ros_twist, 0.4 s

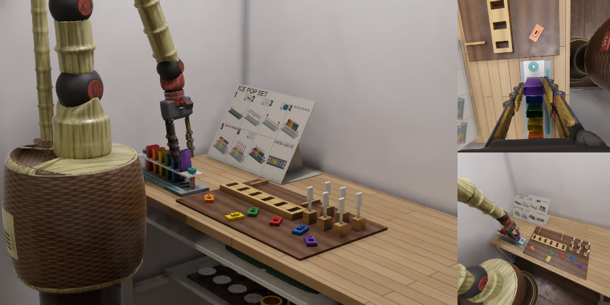R 392 159 125, 10 -10 -99, -98 -21 -7, 42. Base. Camera -406 -1923 767, 40 87 -28, 91 -42 0

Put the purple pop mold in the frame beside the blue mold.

twist: {linear: {x: -0.001, y: 0.000, z: -0.007}, angular: {x: -0.02, y: 0.00, z: 0.00}}
gripper: {position: 0.036}
cmd_vel: {linear: {x: 0.000, y: 0.000}, angular: {z: 0.000}}
